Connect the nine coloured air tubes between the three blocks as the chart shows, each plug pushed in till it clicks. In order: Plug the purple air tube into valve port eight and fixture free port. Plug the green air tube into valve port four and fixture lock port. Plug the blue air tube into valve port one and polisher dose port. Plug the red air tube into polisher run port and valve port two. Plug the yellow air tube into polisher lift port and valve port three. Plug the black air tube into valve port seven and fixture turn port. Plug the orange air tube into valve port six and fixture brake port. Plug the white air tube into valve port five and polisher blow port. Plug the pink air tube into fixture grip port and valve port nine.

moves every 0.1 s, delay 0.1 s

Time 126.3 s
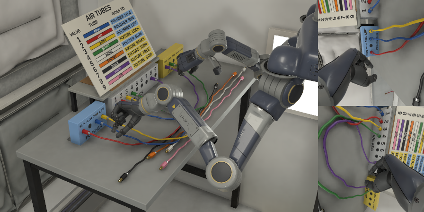C531 R535702663505573568402517488009t515529624i515564626m506543574r490540566l479539559e615699662 L466702551439569460553497415010t515471624i515436626m507457574r490460566l478461559e548697491

R538508520506518503500 L510507471499482502500
R537512520507517504500 L510511472499482502500e514511502
R536516519507516505500 L509515473498482502500
R533520518506515506500e537519484 L508519475498484502500
R530523516505514506500 L507522477499486502500
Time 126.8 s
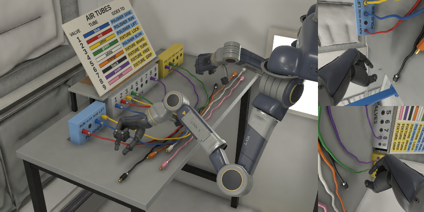C531 R553708672519567572402509518009t515529624i515564626m506543574r490540566l479539559e628708657 L470708536452566442576499435010t515471624i515436626m507457574r490460566l478461559e555702492

R524520512504512506500 L506520482499488502500
R517514508503508504500 L505514488499492501500
R509508504502504502500 L503507494500496500500
L501502498
R501501500
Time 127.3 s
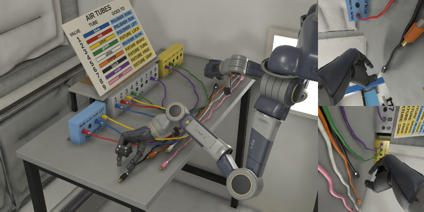C531 R563715676525565572406500533009t515529624i515564626m506543574r490540566l479539559e642715646 L472716529460565435586500448010t515471624i515436626m507457574r490460566l478461559e563708494

hold
hold
hold
R502506500 L501506498
R502512500 L500512497500499501500
R501517500 L501517497
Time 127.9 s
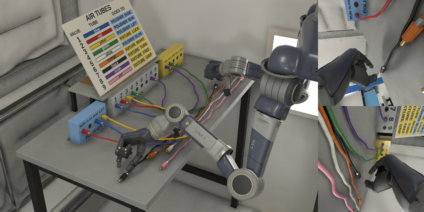C531 R563717676526564572406500534009t515529624i515564626m506543574r490540566l479539559e643715645 L472718528461565435586500448010t515471624i515436626m507457574r490460566l478461559e564708494

R501520500e510503490 L501519499
R501518500 L501517499
R501512500 L501512500
R501506500 L501506500
hold
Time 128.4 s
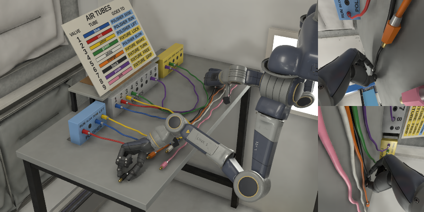C531 R563726676526564572406500533009t515530624i515564626m506543574r490540566l479539559e647717640 L472726528461564434586501449010t514471624i515436626m507457574r490460566l478461559e569711496

hold
Rt500504500i500494500 Lt501495500i501506500
hold
Ri501494500 L501500499t501495500i501507500
Rt500504500i501492499 L501500499t500495500i501509499
Rt500504500i501492499 Lt500495500i501508499
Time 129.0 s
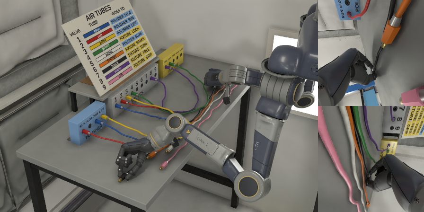C531 R563726676525564572406500533004t515533624i515561626m506543574r490540566l479539559e647717640 L472726528460564434586501449004t515467624i515439626m507457574r490460566l478461559e569711496

Rt501501500i501496499 Lt501495498i502508497r500500499
Rt501509497i502489496m500500498r500500499l500500499 Lt502487495i503516494m500500497r500500498l501499498
Rt502517493i504481492m500500497r500500497l500500497 Lt503479491i505523490r500500497
Rt502523491i504476490l501500497 Lt502477491i504524490m500500497r500500497l501499497
R502501500i504477490m500500497r500500497 Lm500500497r500500497
